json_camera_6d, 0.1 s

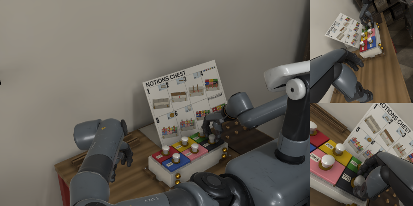R 229 133 1406, 2 86 51, -58 -40 71, 28, tips 17 24 124, 26 69 124, 6 70 125, -13 41 61. L -110 207 1096, 0 86 51, -43 45 -78, 66, tips 17 -6 124, 27 -88 125, 6 -88 125, -13 -40 67. Base. Camera 936, 0 -87 -50
{"right": {"position": [0.229, 0.133, 1.406], "rotation": [-0.815, 0.304, -0.493, -0.579, -0.405, 0.708], "gripper": 0.028, "thumb": [0.017, 0.024, 0.124], "index": [0.026, 0.069, 0.124], "middle": [0.006, 0.070, 0.125], "ring": [-0.013, 0.041, 0.061]}, "left": {"position": [-0.110, 0.207, 1.096], "rotation": [0.900, 0.220, -0.375, -0.435, 0.455, -0.777], "gripper": 0.066, "thumb": [0.017, -0.006, 0.124], "index": [0.027, -0.088, 0.125], "middle": [0.006, -0.088, 0.125], "ring": [-0.013, -0.040, 0.067]}, "base": [0.000, 0.000, 0.000]}

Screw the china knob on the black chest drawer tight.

{"right": {"position": [0.229, 0.133, 1.406], "rotation": [-0.539, 0.424, -0.727, -0.842, -0.266, 0.469], "gripper": 0.029, "thumb": [0.017, 0.024, 0.124], "index": [0.026, 0.070, 0.124], "middle": [0.006, 0.070, 0.125], "ring": [-0.013, 0.040, 0.066]}, "left": {"position": [-0.111, 0.207, 1.096], "rotation": [0.901, 0.220, -0.375, -0.435, 0.454, -0.778], "gripper": 0.066, "thumb": [0.017, -0.006, 0.124], "index": [0.028, -0.088, 0.125], "middle": [0.006, -0.088, 0.125], "ring": [-0.013, -0.040, 0.067]}, "base": [0.000, 0.000, 0.000]}
